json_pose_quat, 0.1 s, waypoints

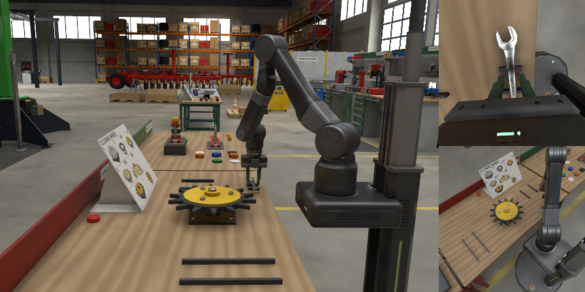R 310 -337 24, 1 0 -100, -100 -3 -1, 34. Base. Camera 491 1293 510, -2 -98 -19, -100 2 1
{"arm": {"position": [0.310, -0.337, 0.024], "rotation": [0.002, -0.716, 0.698, -0.002], "gripper": 0.034}, "base": [0.000, 0.000, 0.000]}

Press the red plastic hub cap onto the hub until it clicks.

{"arm": {"position": [0.311, -0.337, 0.049], "rotation": [-0.001, -0.716, 0.698, -0.001]}}
